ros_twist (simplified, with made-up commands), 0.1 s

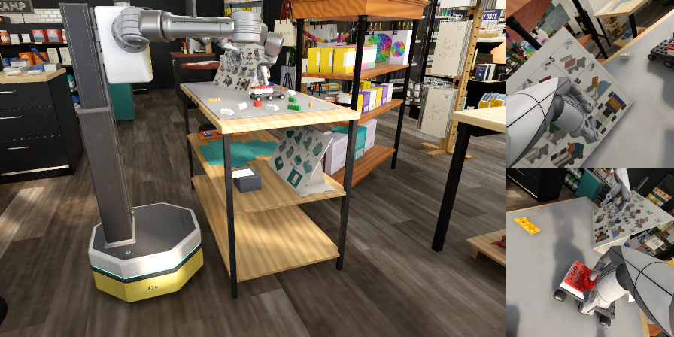R 661 17 933, 0 1 -100, 0 100 1, 11, tips 17 32 122, 18 71 123, 7 47 75, -12 45 66. L 612 343 990, 0 0 -100, -100 0 0, 5, tips 17 -35 122, 18 -66 124, 7 -47 80, -11 -43 71. Base. Camera 84 -1538 1167, 29 88 -38, 95 -32 -2

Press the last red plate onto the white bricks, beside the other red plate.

right_twist: {linear: {x: 0.009, y: 0.010, z: 0.002}, angular: {x: 0.00, y: 0.00, z: 0.00}}
right_gripper: {position: 0.005}
right_thumb: {thumb_x: 0.005, thumb_y: 0.012, thumb_z: 0.000}
right_index: {index_x: 0.005, index_y: -0.015, index_z: 0.000}
right_middle: {middle_x: 0.000, middle_y: 0.000, middle_z: 0.000}
right_ring: {ring_x: 0.000, ring_y: 0.000, ring_z: 0.000}
left_twist: {linear: {x: 0.000, y: 0.000, z: 0.000}, angular: {x: 0.00, y: 0.00, z: 0.00}}
left_gripper: {position: 0.005}
left_thumb: {thumb_x: 0.000, thumb_y: 0.000, thumb_z: 0.000}
left_index: {index_x: 0.000, index_y: 0.000, index_z: 0.000}
left_middle: {middle_x: 0.000, middle_y: 0.000, middle_z: 0.000}
left_ring: {ring_x: 0.000, ring_y: 0.000, ring_z: 0.000}
cmd_vel: {linear: {x: 0.000, y: 0.000}, angular: {z: 0.00}}
